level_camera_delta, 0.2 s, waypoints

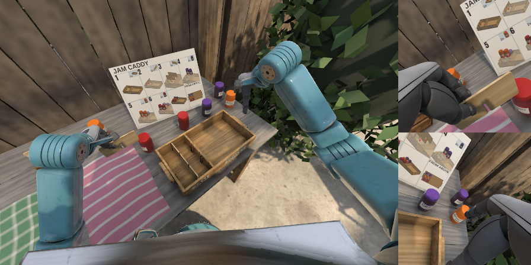R 160 362 430, 0 100 0, -8 0 100, 96, tips 15 -12 123, 21 106 124, 4 106 125. L -312 435 274, 11 98 19, 62 8 -78, 0, tips 16 -40 124, 22 -53 125, 4 -53 125. Base. Camera 1395, 0 80 60, 100 0 0

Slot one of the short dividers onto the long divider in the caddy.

R500500500 L551499503500500500500t504469484i497520490m501511494 B500500500
